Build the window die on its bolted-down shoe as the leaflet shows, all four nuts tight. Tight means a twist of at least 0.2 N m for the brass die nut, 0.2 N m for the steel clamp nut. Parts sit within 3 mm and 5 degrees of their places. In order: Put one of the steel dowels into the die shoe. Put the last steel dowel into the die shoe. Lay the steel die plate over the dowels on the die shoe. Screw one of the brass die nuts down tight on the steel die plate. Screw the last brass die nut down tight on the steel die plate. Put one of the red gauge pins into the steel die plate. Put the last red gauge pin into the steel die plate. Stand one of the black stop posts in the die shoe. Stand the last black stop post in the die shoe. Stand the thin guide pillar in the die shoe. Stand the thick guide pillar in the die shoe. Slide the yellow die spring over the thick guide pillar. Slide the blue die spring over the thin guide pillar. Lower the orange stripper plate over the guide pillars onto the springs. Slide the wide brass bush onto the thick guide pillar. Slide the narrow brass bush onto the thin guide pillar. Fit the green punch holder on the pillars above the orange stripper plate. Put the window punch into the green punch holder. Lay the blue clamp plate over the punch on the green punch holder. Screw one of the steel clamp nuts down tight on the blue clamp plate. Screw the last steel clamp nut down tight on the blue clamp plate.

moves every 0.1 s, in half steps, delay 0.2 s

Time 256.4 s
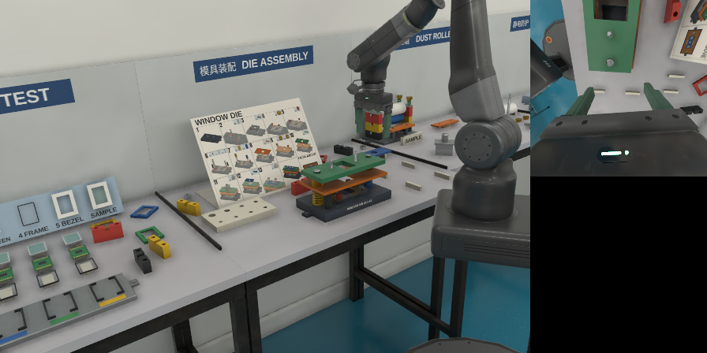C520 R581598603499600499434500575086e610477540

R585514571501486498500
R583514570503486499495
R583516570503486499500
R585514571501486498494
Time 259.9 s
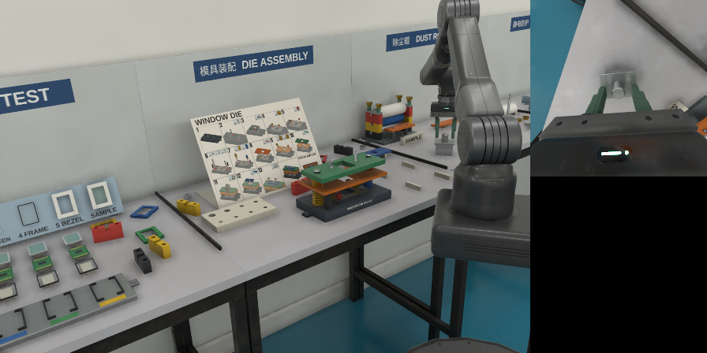C520 R662629672500600500407500538045e637514602

hold
R500498500500500500460
R500498500500500500460
R499498497500500500460
R499498497
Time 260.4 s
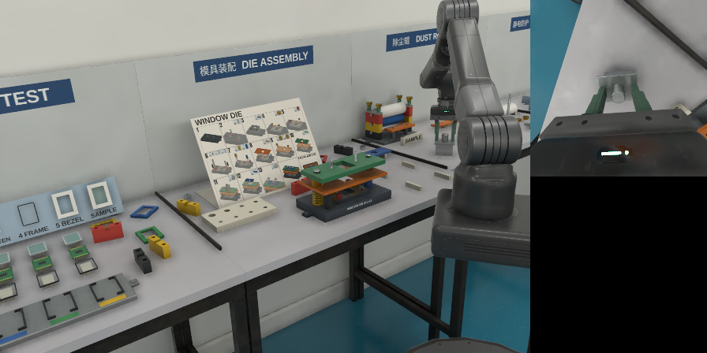C520 R662630672500600500407500538045e637515602

R501498498502500501469
hold
hold
hold
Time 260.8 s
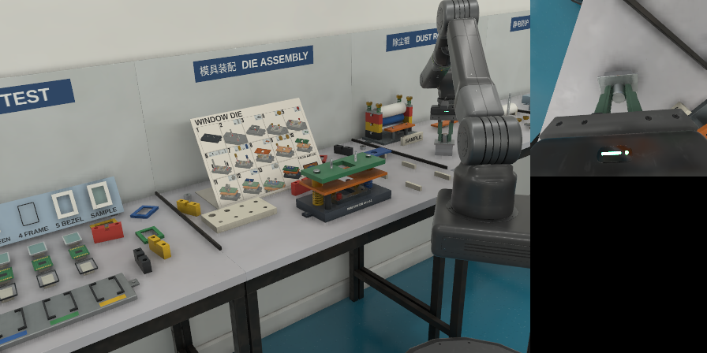C520 R662630672500600500407500538024e637514602

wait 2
R485458488500502500500
R469422474500506500500
R451406459503508499500
R439416444502510501500
R430434441502512501500
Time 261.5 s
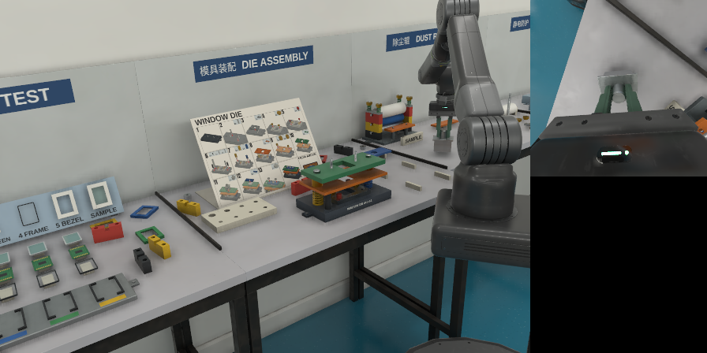C520 R657620668500600499409500541024e633505594

R427448438500512500500
R424458435500512500500
R422460434500512500500
R422464432500512500500
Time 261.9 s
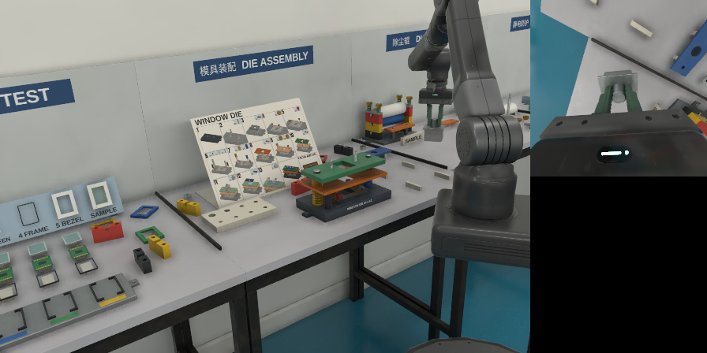C520 R642609655500600500413500548024e625493580

R422466432500514500500
R422466432500514500500
R422466434500512500500
R422466434500512500500
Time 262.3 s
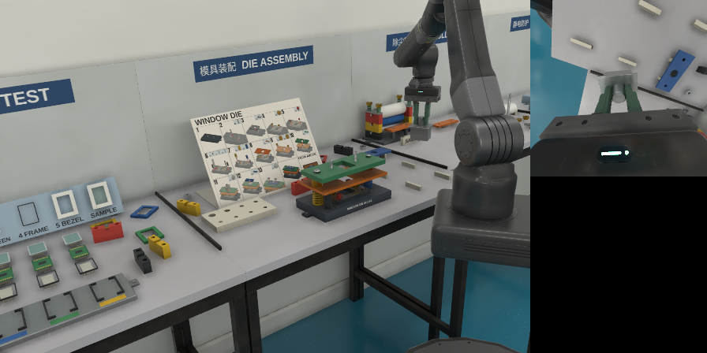C520 R625603640500600500418500557024e619485566

R422466434500512500500
R422466432499512502500
R422466432499514502500
R422466434500514500500
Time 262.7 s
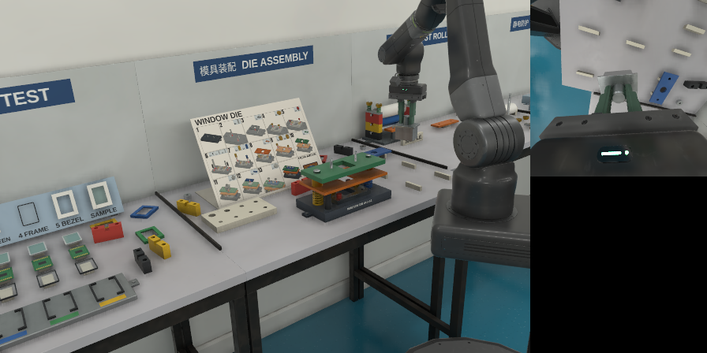C520 R607597626500600500424500564024e615480552

R422466434500512500500
R420466431502512501500
R420466431502514501500
R422466432500514500500
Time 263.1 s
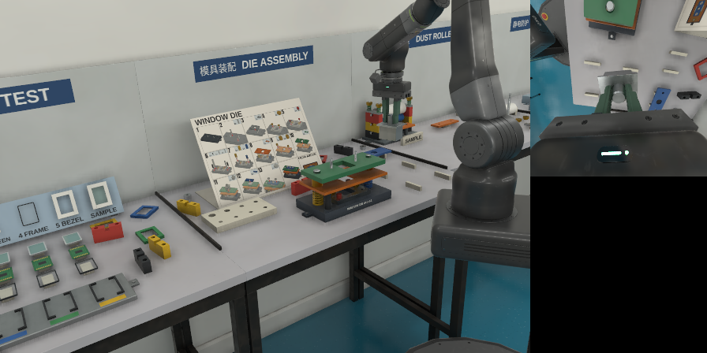C520 R590591611500600500430500572024e614477539

R422468434500512500500
R423470436499512502500
R425474437499512502500
R428480440500512500500
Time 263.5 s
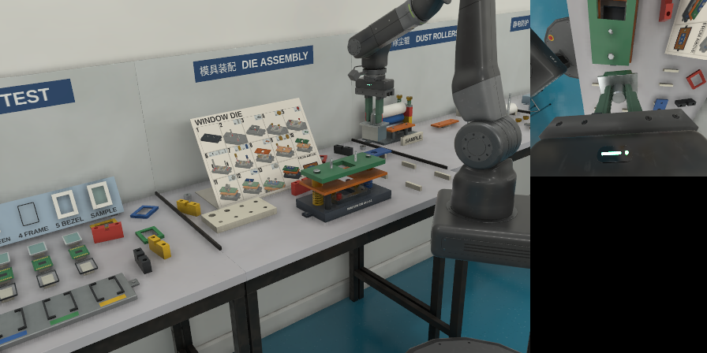C520 R573586596500600500438500578024e614475531

R432490442500510500500
R437504446500510500500
R445518453500510500500
R457532466500506500500
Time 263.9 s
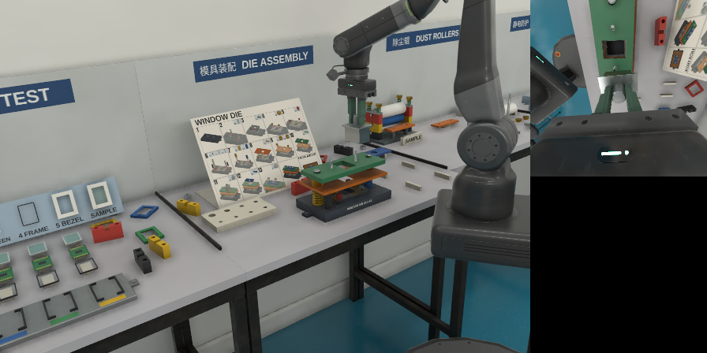C520 R558584583500600500445500584024e612475528

R472542477499504502500
R485538488
R497526497
R500508500
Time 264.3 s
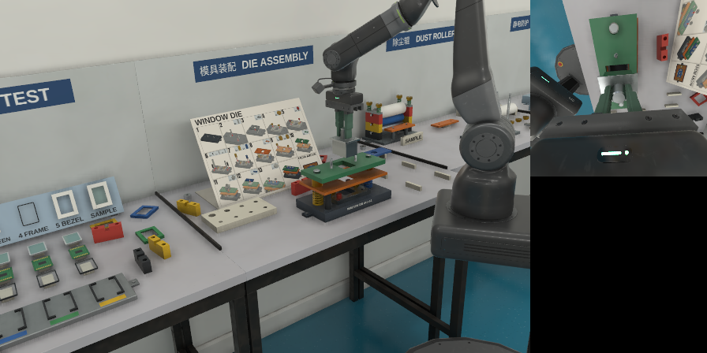C520 R549594576499600500449500586024e604477530

hold
hold
hold
hold
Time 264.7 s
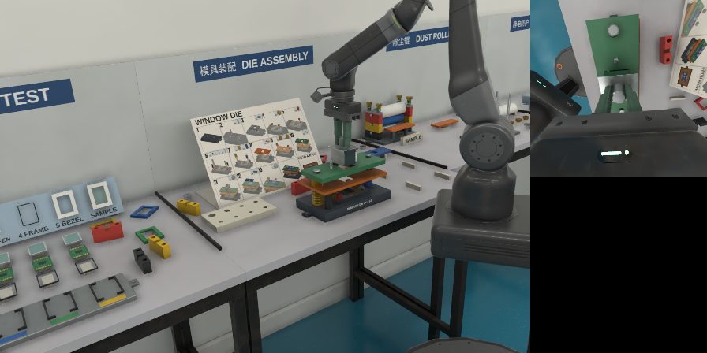C520 R549597576499600499449500586024e603477531

R503492499
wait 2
R503498499
R504504499
R504506499501498498500
R503504499
